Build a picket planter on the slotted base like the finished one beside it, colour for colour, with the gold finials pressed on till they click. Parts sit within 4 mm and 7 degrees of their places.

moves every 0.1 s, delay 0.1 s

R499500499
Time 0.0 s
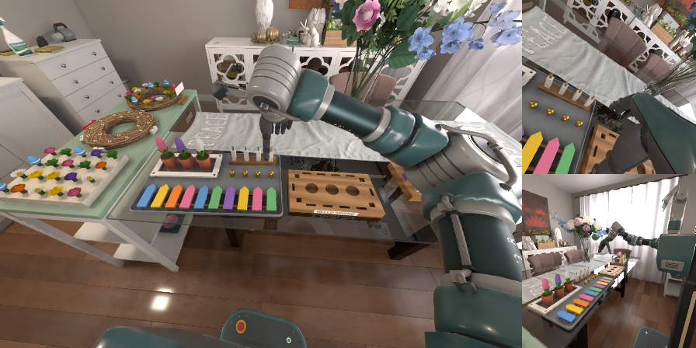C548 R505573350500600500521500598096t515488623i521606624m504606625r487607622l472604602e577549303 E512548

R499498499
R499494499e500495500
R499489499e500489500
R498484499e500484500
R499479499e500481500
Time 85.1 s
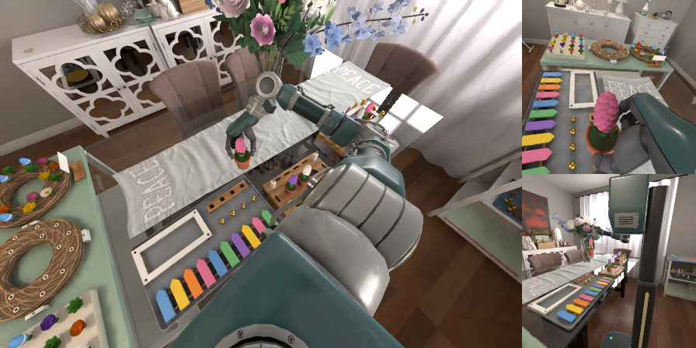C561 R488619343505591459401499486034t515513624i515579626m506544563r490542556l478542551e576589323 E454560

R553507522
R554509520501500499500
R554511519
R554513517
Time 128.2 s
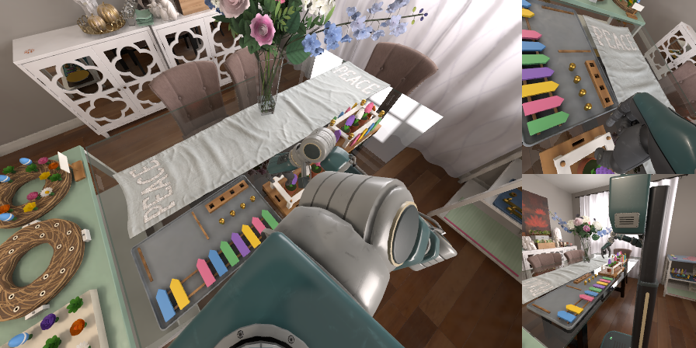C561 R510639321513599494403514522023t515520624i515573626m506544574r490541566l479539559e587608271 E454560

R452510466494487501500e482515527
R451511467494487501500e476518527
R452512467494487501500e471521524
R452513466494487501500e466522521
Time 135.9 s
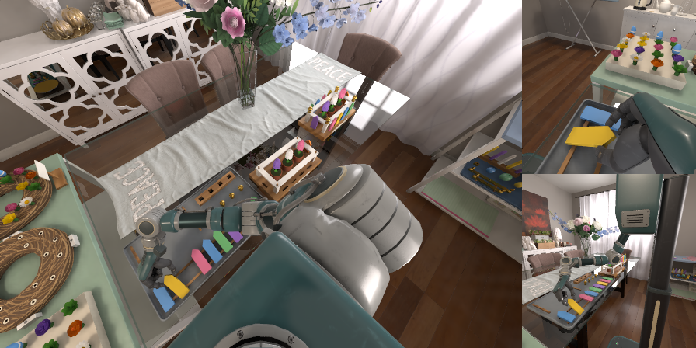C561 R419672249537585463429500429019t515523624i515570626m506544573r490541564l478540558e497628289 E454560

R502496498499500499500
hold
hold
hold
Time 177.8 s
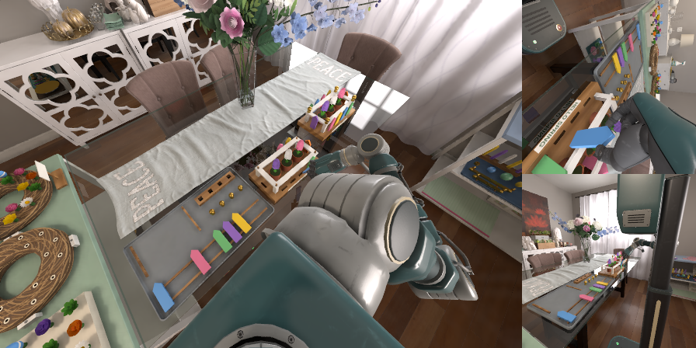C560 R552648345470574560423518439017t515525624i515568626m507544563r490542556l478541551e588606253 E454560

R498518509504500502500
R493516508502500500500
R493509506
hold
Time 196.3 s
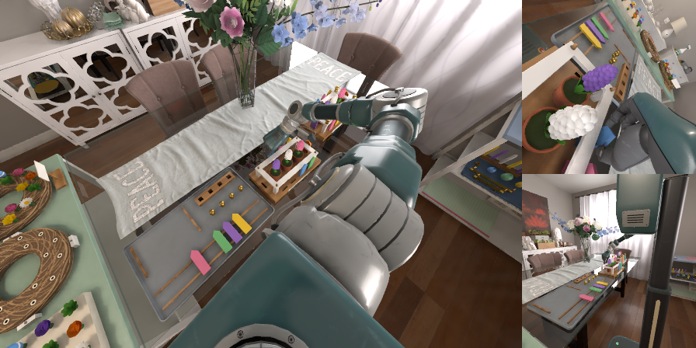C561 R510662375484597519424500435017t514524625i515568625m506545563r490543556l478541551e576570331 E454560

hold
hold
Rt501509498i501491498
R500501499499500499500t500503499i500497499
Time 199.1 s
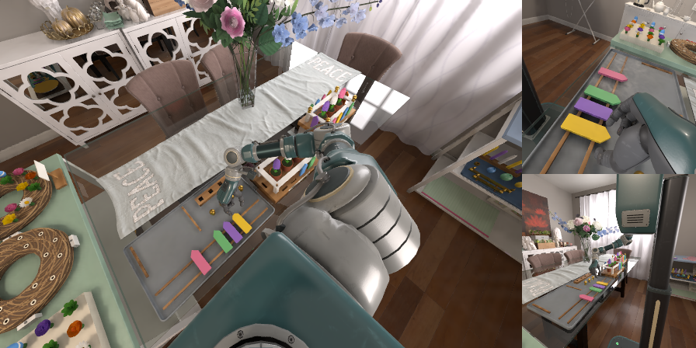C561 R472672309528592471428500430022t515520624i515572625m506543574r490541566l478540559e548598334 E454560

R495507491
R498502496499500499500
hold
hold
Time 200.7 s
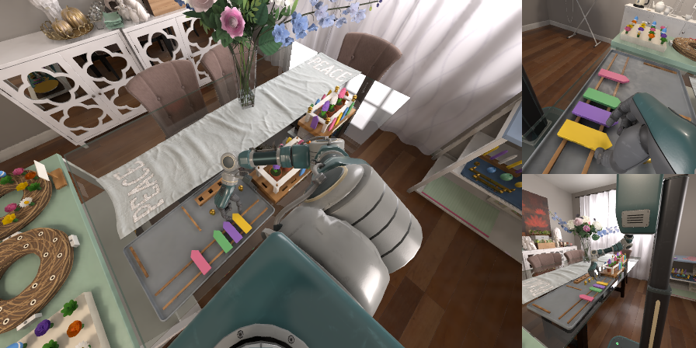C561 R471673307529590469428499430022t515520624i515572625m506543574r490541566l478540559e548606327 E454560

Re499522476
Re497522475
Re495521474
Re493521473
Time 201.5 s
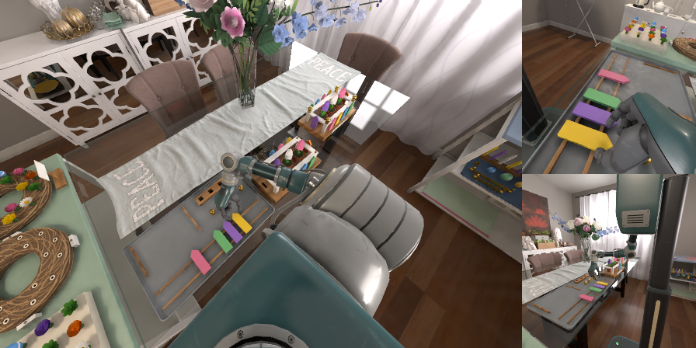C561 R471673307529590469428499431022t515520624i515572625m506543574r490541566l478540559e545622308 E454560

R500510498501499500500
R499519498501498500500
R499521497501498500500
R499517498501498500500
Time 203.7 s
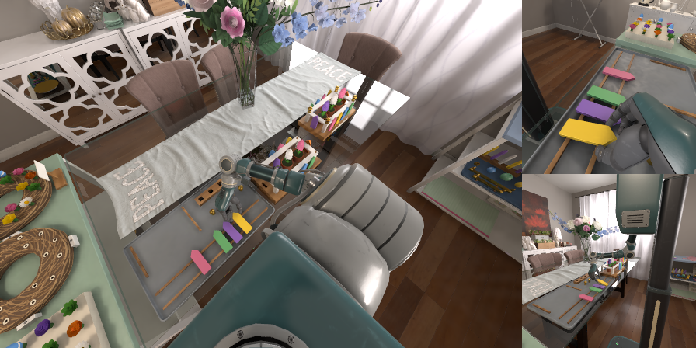C561 R472675305535587467430500428018t515524625i515571625m506543573r490540565l479540558e543622309 E454560

R505486494497500497500
R505489494
R503493495499500498500
R502496498m500500499
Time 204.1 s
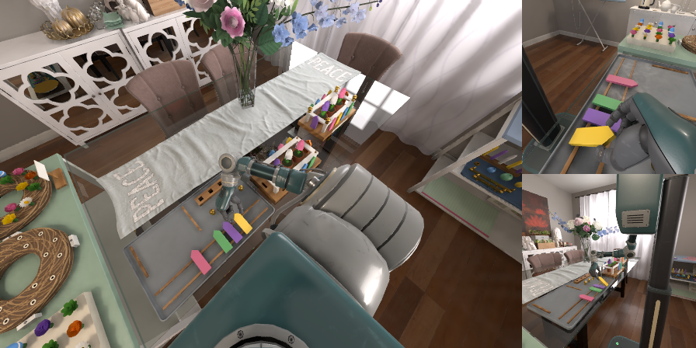C561 R474671303538585464430500428018t515524625i515571625m506543573r490540565l479540558e545622309 E454560

hold
hold
hold
Rt501503499i501498499
R500497498t501507498i501493498m500500499r500500499l500500499
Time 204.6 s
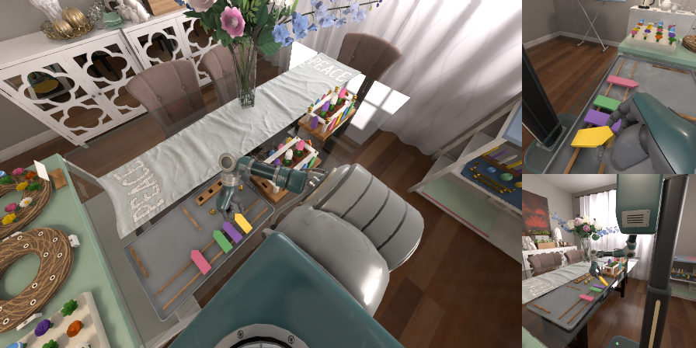C561 R474670303538585464430501428018t515524625i515571625m506543572r490540565l479540558e545622309 E454560

R501488499501500501500t501512497i501489497m500500497r500500497l500500498
R504478500503500502500t501512497i501488497e510496501
R515474504507500505500i501489498m500500497r500500497l500500498e524491501
R526475509512500508500m500500497r500500497l501501498e540484501
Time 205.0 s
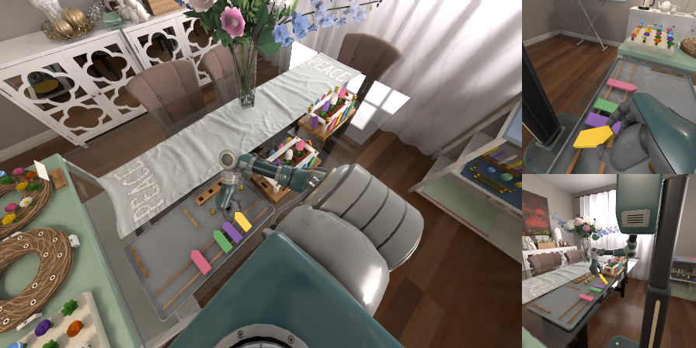C561 R477663304535588468430501428016t515526624i515570625m506543569r490540562l479540556e550620309 E454560

R535478512514500510500m500500497l501501498e550478500
R537479514515500511500i502488498m500500497r500500497l500501498e554473497
R538481514516499511500e555468493
R538482514516499511500m500501497r500501497l500500498e554464488
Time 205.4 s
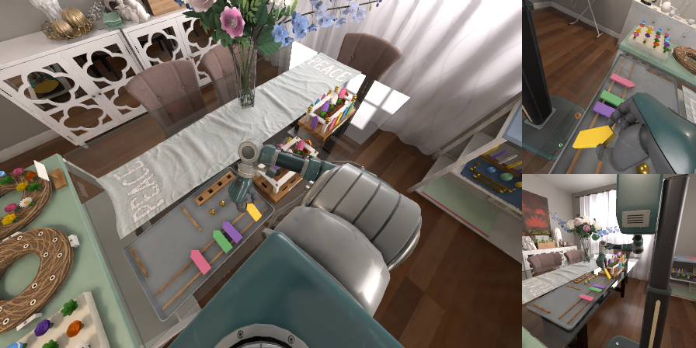C561 R491655311520597488430506429016t515526624i516570625m506543565r490540559l479541553e571609308 E454560

R538483513516499511500e553463481
R538484513516500511500l500501498e549465471
R538485514516500511500e543472459
R539486515516499511500m500501499r499501499
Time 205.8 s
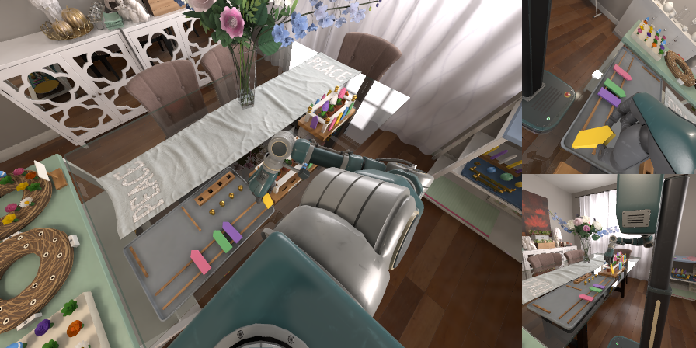C561 R506648318504599511429511431016t515526624i516570625m506544563r490541557l478542551e591596296 E454560

R540488515516499511500
R540489515516500511500e516498433
R540491516516500511500e501513428
R540493516516500510500e488522432
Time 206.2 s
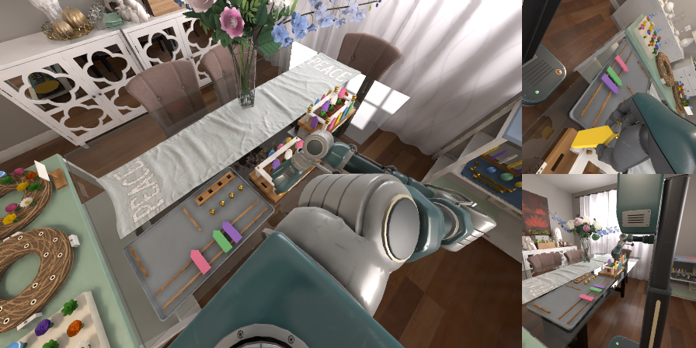C561 R522643326487593534427514433017t515526624i516570625m506545562r490542556l478542551e597594270 E454560

R540497517516500510500e479525441
R538502516516500511500e479520453
R534509514515499510500e483513465
R528515512513499508500
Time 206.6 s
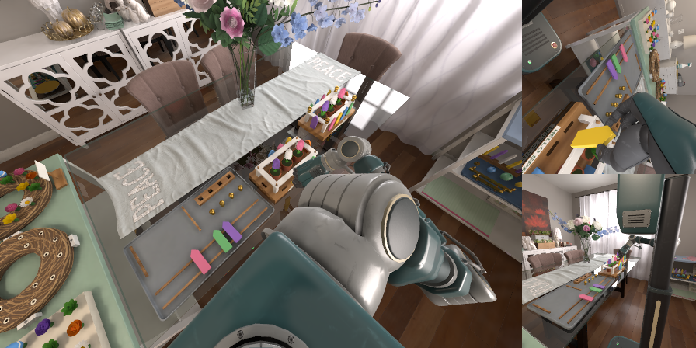C560 R538643333474581553425517436017t515526624i516570625m506545562r490542556l478542551e590602249 E454560

R516521510511500507500
R504524508508500505500
R495522507504500502500
R491517508
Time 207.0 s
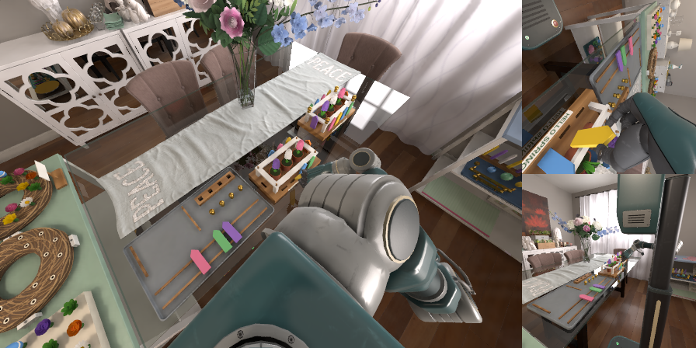C560 R542651337468572562424519438017t515526624i516570625m506545562r490542556l478542551e586605245 E454560

R493510506
R497503503500500500500
hold
R499499499
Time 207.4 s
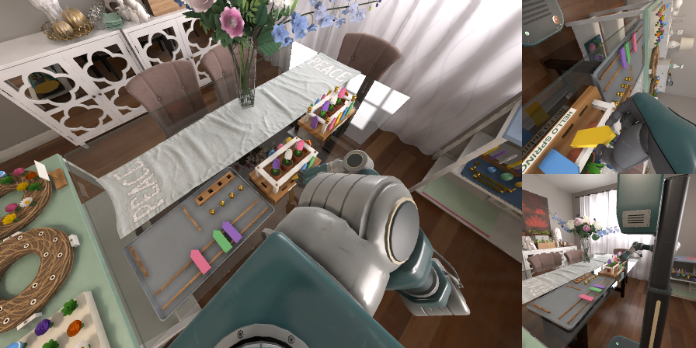C561 R540654339468572562423519438017t515526624i516570625m506545562r490542556l478542551e584608247 E454560

hold
hold
R498500500
hold
R498500500
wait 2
R498507501500499501500
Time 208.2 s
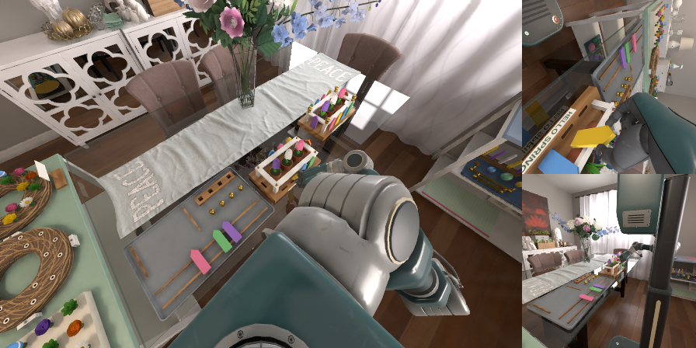C561 R540654339468572562423519438017t515526624i516570625m506545562r490542556l478542551e584608247 E454560

R498513503499499502500
R499514502499499502500
R500511499
R501507496t502510498i501488497r500501500
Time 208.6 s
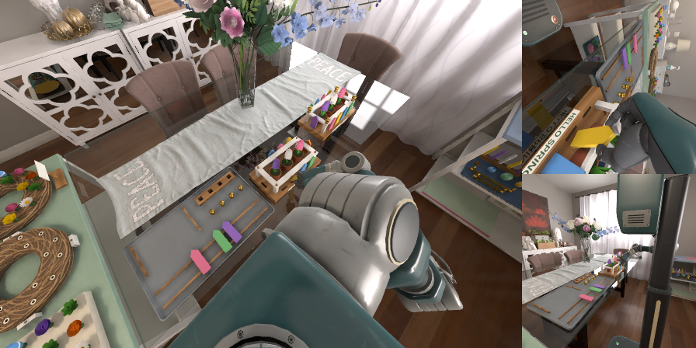C561 R540659339465571561424516437017t515526624i516570625m506545562r490542556l478542551e583609248 E454560

R501504495500500499500
R498500499495501495500
R493496504490501491500
R488494509487501489500
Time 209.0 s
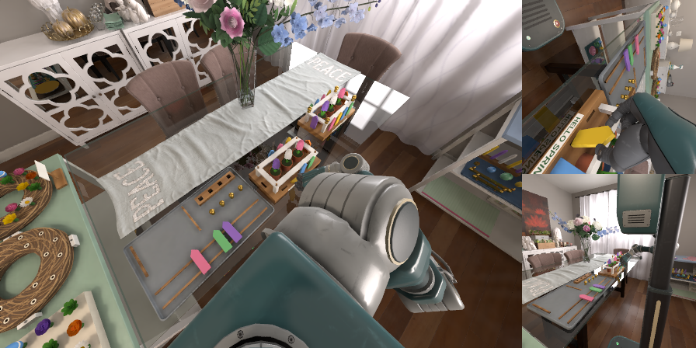C560 R539660339470577556424517437017t516525624i515569625m506545562r490543556l478542551e585608251 E454560

R485495510486502488500
R484496510485502487500
R486497510486502488500
R492499511486501494500
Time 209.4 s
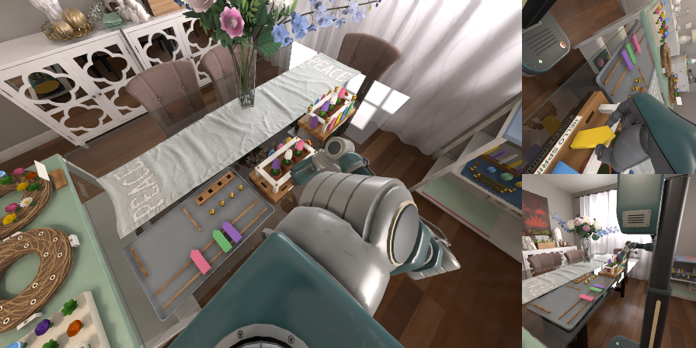C561 R534659343486591540426517435017t516525624i515569625m506545562r490543556l478542551e588607268 E454560

R499501511486501501500
R505504510487500506500
R508505508490500509500
R506506505494500507500
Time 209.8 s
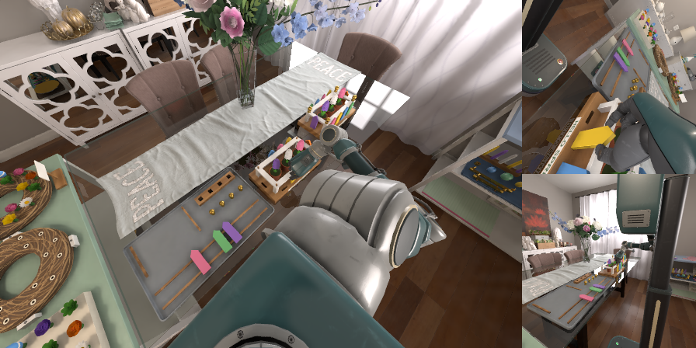C561 R536660346481596523425501434017t516525624i515569625m506545562r490543556l478542551e587607278 E454560

R503506503497500504500
R501506501
R500505500
R500503500
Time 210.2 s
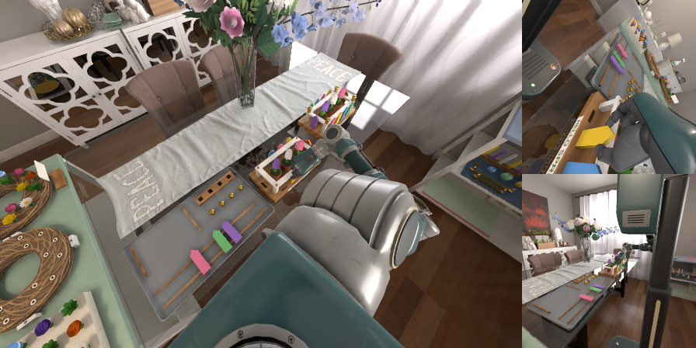C561 R537663347478595520425496434017t516525624i515569625m506545562r490543556l478542551e586608280 E454560

hold
hold
hold
Rt500505499i500494499
R499501500499500499500t500499500i500499500
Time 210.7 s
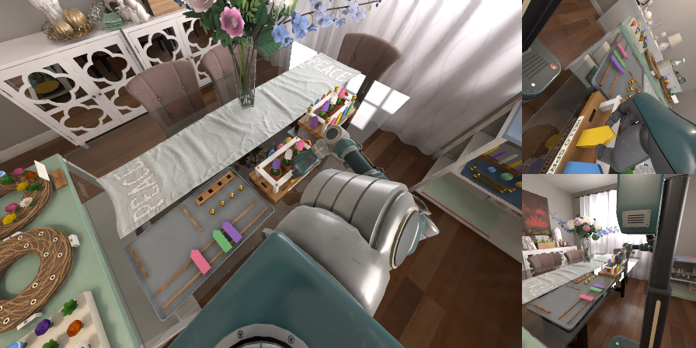C561 R537663347478595520425496434017t516525624i515569625m506545562r490543556l478542551e586608280 E454560

Ri500501500
R499501500499500498500t501498500i501502500
R499500499499500498500
R499498499499500499500t500499500i500501500
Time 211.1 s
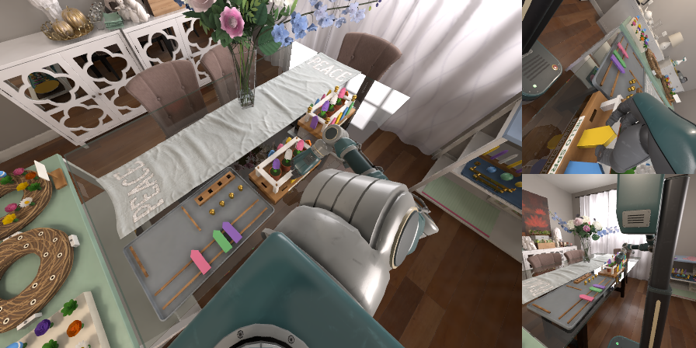C561 R537663347480596519425497434021t516523624i516571625m506545562r490543556l478542551e586607281 E454560

R499490499
R498482499499500499500t500499500m500499505r500499504l500500502
R491474495498500498500m500499506l501498505
R482471489496500496500t500499500i500501500m500500506r500497504l500499503
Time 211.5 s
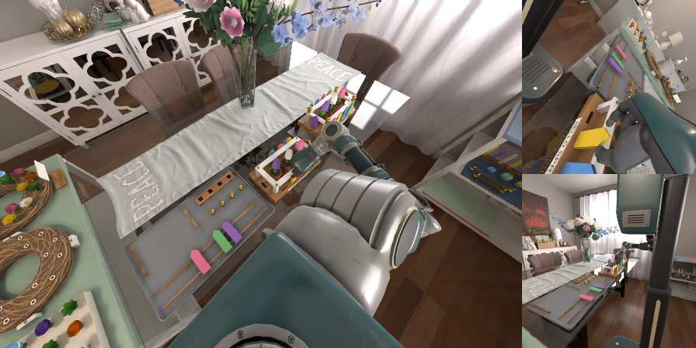C561 R536658347481597517425497434021t516522624i515572625m506544565r490542558l478542552e587606282 E454560

R469477480494499494500t499499500m500500506r500499505l501498505
R459488473493499493500m500500505r500499505
R453497469493499493500m500499505l501499504
R452502468493499493500m500500502l500500502
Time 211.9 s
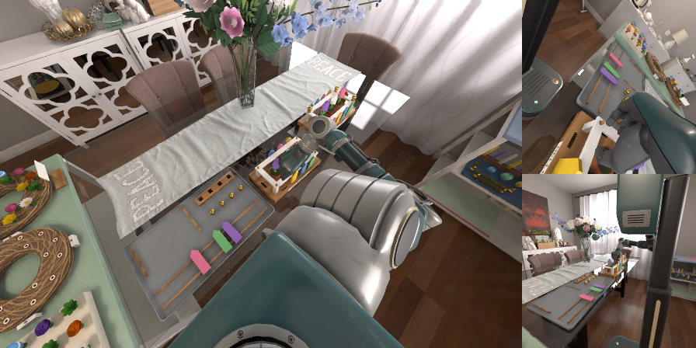C561 R521651336490599508426498433022t515521624i515573625m506544573r490540565l479539558e587606286 E454560

R452505468492499493500m500500502r500500502e483512516
R452507469492499493500r500500501e478515517
R452510469493499493500e474517517
R453511469493499493500e471519515
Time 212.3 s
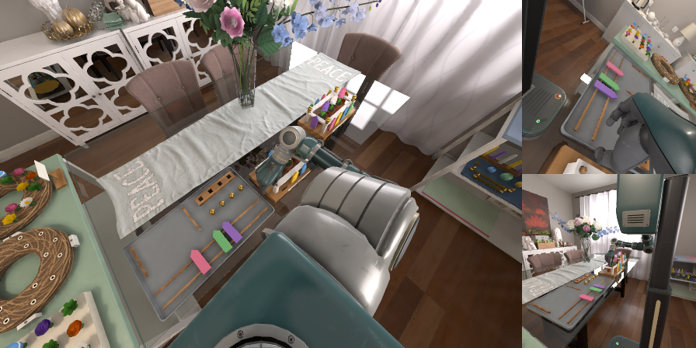C561 R501654323501600497426499432022t515521624i515573625m506544574r490540566l478539559e578611293 E454560

R454512469493499493500e466521513
R454513469493499493500e462522510
R454514469493499493500e459522506
R454515468492500493500
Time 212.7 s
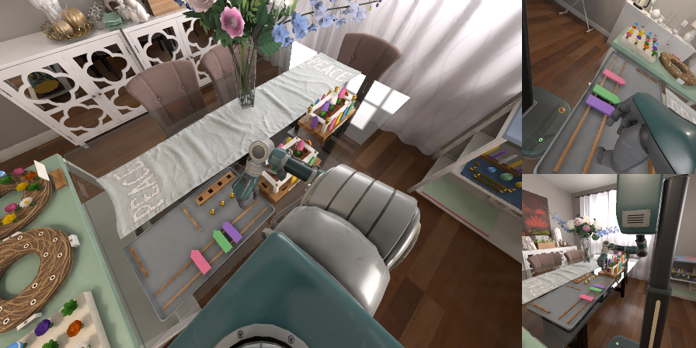C561 R483659310512598487427500431022t515521624i515573625m506544575r490540566l478539559e563620297 E454560

R455516469492500493500
R456516470493499494500
R460515473494499494500
R464515475495499494500
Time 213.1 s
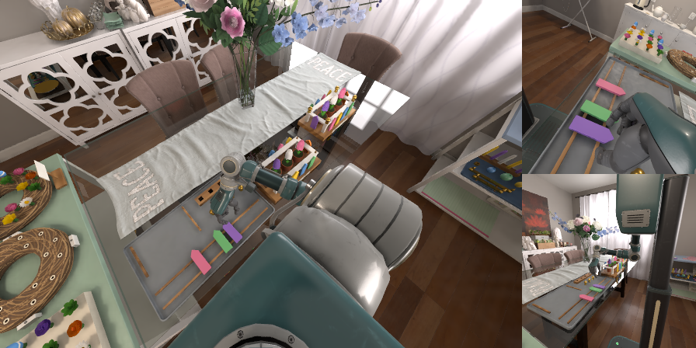C561 R465666298522595477428500430022t515521624i515573625m506544575r490540566l478539559e544628298 E454560

R469514478495500495500e466509492
R474513481496500497500
R480512485497500497500
R485511489498500498500
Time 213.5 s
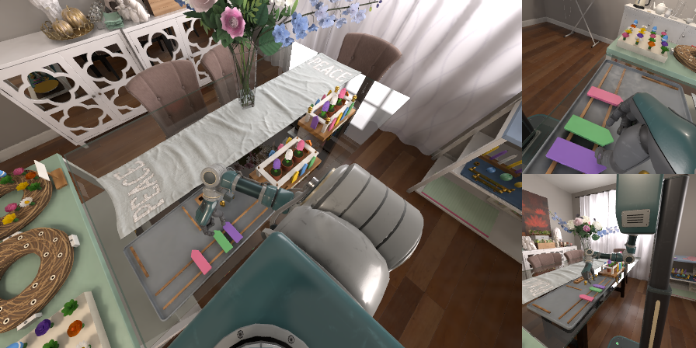C561 R455672290529591471429500430022t515521624i515573625m506544575r490540566l478539559e532631295 E454560

R492507494499500499500
hold
hold
R500499499
hold
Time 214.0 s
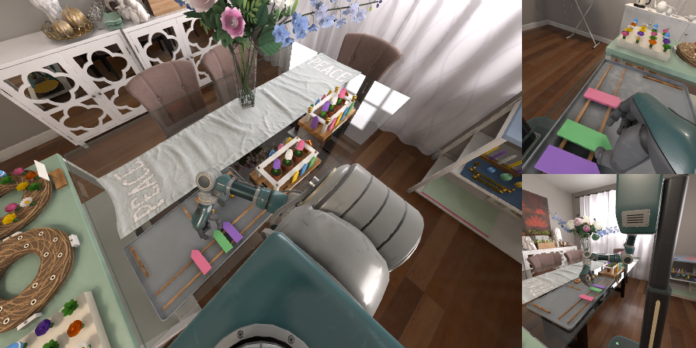C561 R452673289529591470429500430022t515521624i515573625m506544575r490540566l478539559e529631295 E454560

hold
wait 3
R501510499500501500500
R501520499
R501523499500502499500
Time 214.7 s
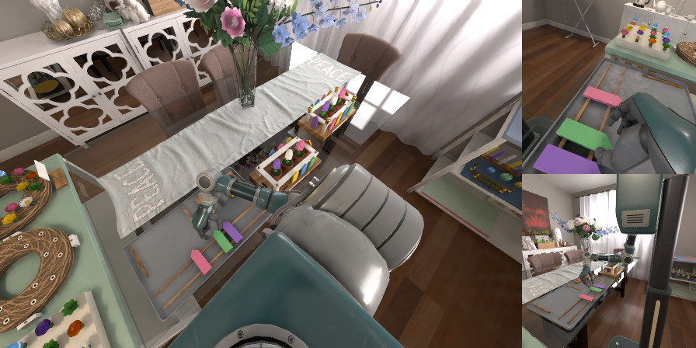C561 R453677289529591470428500431022t515521624i515573625m506544575r490540566l478539559e529631294 E454560

R500518499
R500510498500501500500
hold
R501500499
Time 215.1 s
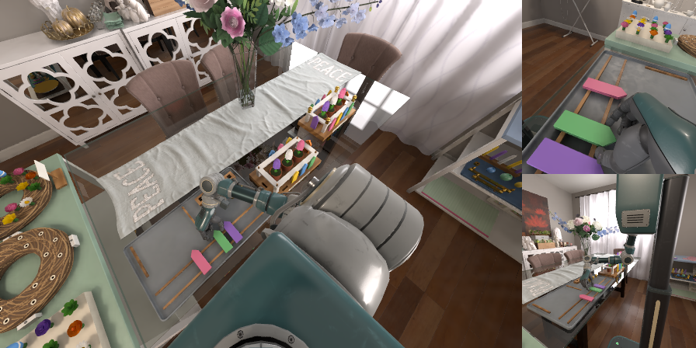C561 R453682289529590469427500432022t515521624i515573625m506544575r490540566l478539559e529631293 E454560

hold
hold
Rt501499501
Rt501504500i500495500
hold
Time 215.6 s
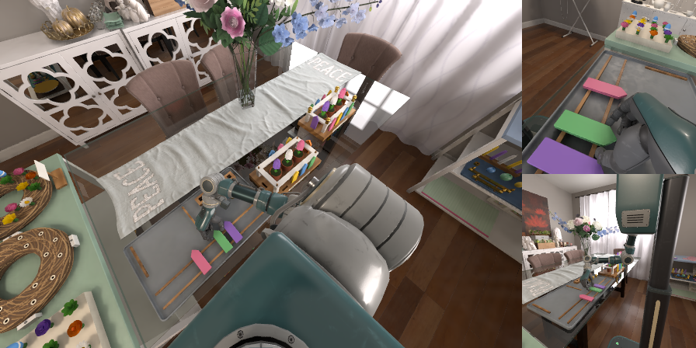C561 R453682289529590469427500432022t514521625i515572625m506544575r490540566l478539559e529631293 E454560

Rt501506500
Rt501501500i500499500
R500498498m500500499r500500499
R500496498499500499500m500500498l501500499
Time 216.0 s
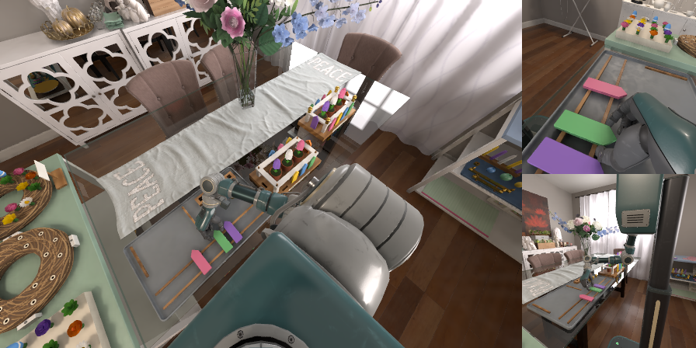C561 R453682289529590469427500432019t514523625i515570626m507544574r490540566l478539559e529631293 E454560

R501493498498500498500
R501489498498500498500t502502500i500498500r500500499
R502486497497500498500t500502500
R503485495497500497500
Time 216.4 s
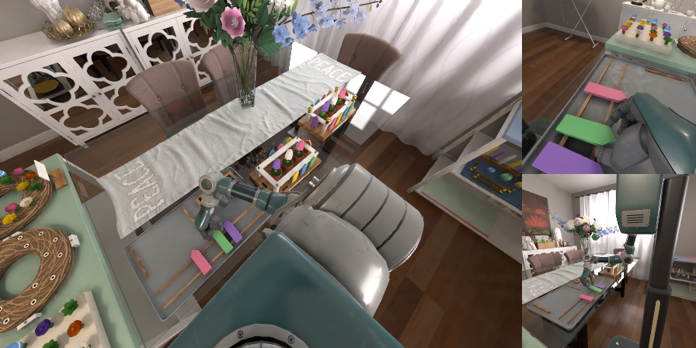C561 R453678288532589466427500432019t515523625i515570626m507544573r490540565l479539558e529631294 E454560

R504485494497500496500
R505485494497500496500i500498499
R505487495497500497500
R504491495
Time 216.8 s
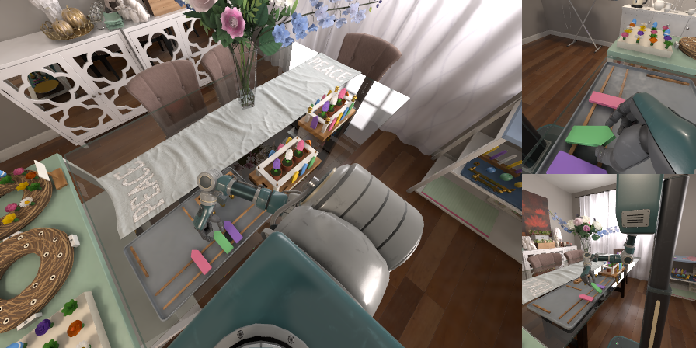C561 R456672286536585462427500432019t515523625i515570625m507544573r490540565l479539558e530631294 E454560

R502495496499500499500
hold
hold
hold
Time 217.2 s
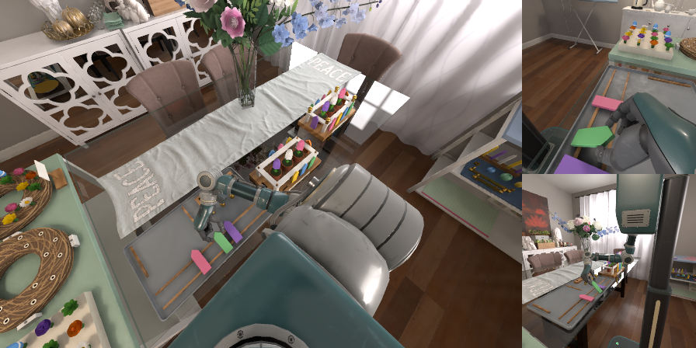C561 R456671285536585461427500432019t515523625i515570625m507544573r490540565l479539558e530631294 E454560

R500499499t500506499i500495500m500500499r500501499l500500499
R500497499i501494499m500500497r500500497l500500498
R499488500t500507499
R497478503502500500500t500507499i501493499m500500497r500500497l500500498e500497510
R495473516505500501500m500500497l500500498e499492523
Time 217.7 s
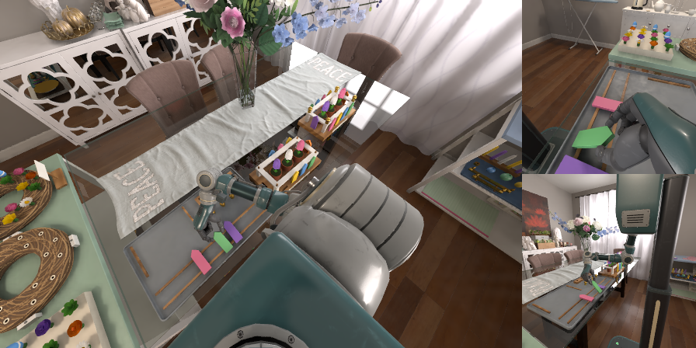C561 R456668286536585461427500432018t514524625i516569625m507544570r490540562l479539556e530630296 E454560

R494473530508499502500m500500497r500501498l500501498e499485536
R499475541510498503500e503480540
R505478546510498503500e506481535
R510481548510499503500e510482530
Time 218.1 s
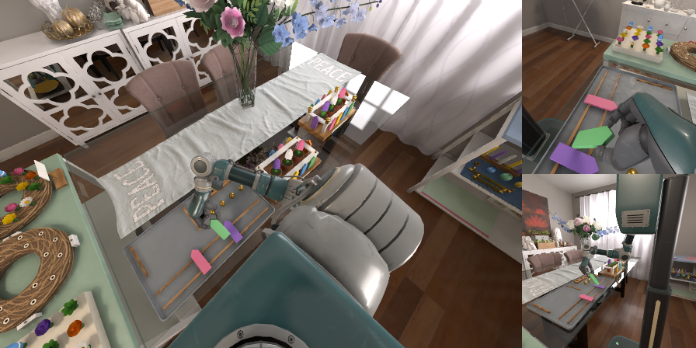C561 R455657299534590473428506431017t514524625i515569626m507544567r490541560l478540554e531624310 E454560

R513483548511499503500r500501499l500500499e514477533
R515485548511498503500e517475531
R516487548511498503500
R517488548511499503500
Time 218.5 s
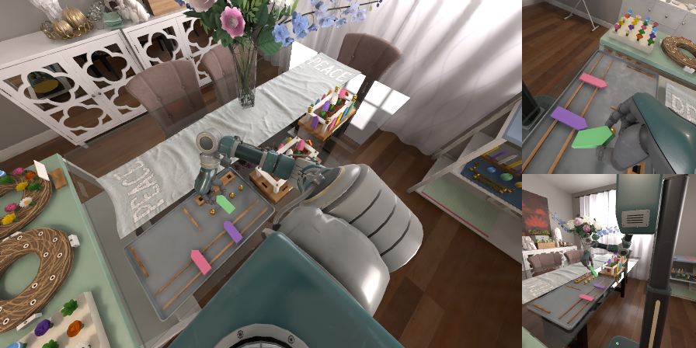C561 R460651321530594487429513431017t514524625i515569626m507544567r490542559l478540554e537614322 E454560

R519489548511499503500
R521490548509499502500
R521491548506499501500
R522493548
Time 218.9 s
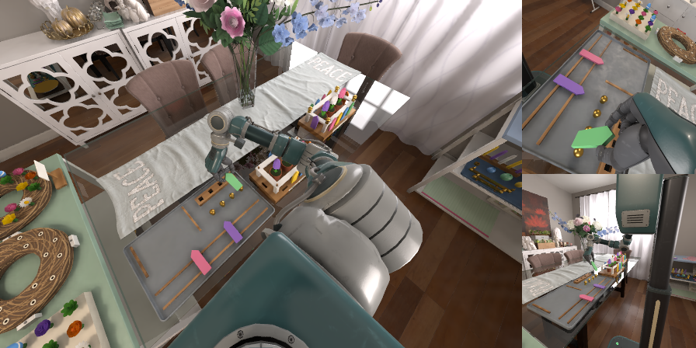C561 R468646342527596501429520432017t514524625i515569626m507544567r490542559l478540553e543607328 E454560

R523495548502500500500
R525496546501500500500
R527498543
R527502538
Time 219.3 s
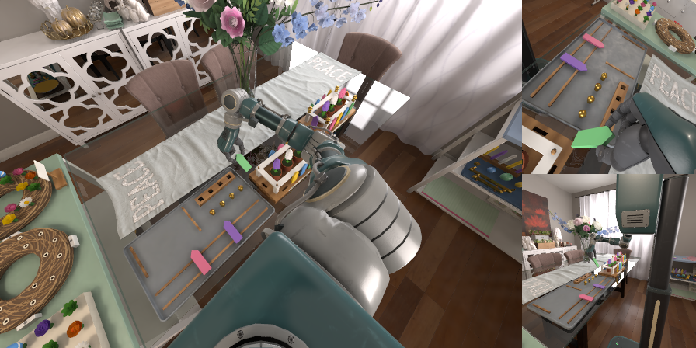C561 R478645362527596502429521432017t514524625i515569626m507544567r490542559l478540553e545601333 E454560

R527507530
R525512516t502508498i501492498m500500499r500500499
R521516502t501507498i500493498
R515517493
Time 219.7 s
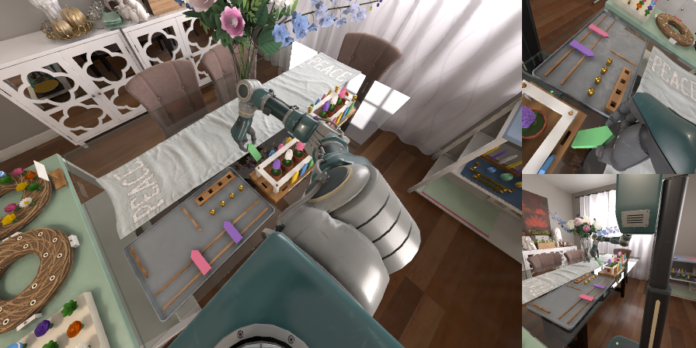C561 R489648372527596502430521432017t515524625i515569626m507544566r490542559l478540553e548598333 E454560

R510515491
R505509493
hold
hold
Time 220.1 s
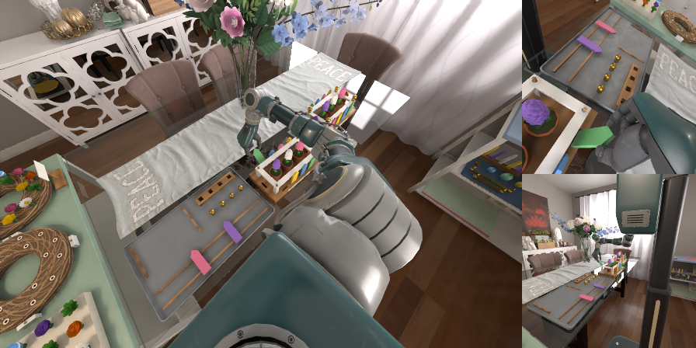C561 R492654370527596503430522432017t515524624i514569625m507544566r490542558l478540553e551600331 E454560

hold
R501506496499500500500
R501512494497500500500
R500513495
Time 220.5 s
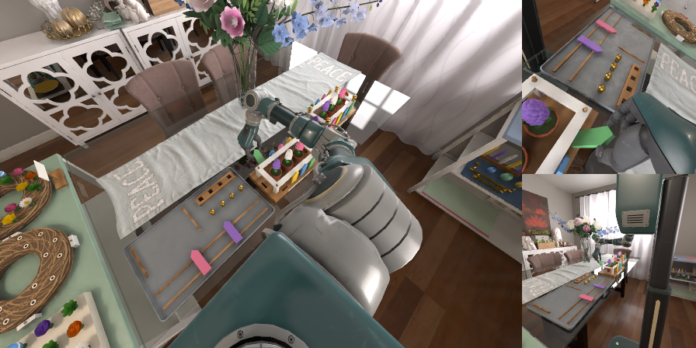C561 R492656369527596501430520432017t515524624i514569625m507544566r490542558l478540553e550600331 E454560

R498509499
R497506501
R496504502501500501500
R500500498505499505500
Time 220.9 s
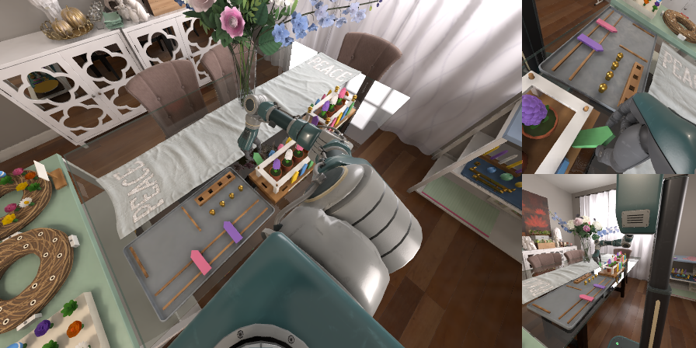C561 R491660370527596500430520432017t515524624i514569625m507544566r490542558l478540553e548602331 E454560

R505497492510498509500
R509496486513498512500t499507499
R510496484514498513500i502493499
R510498484514498513500
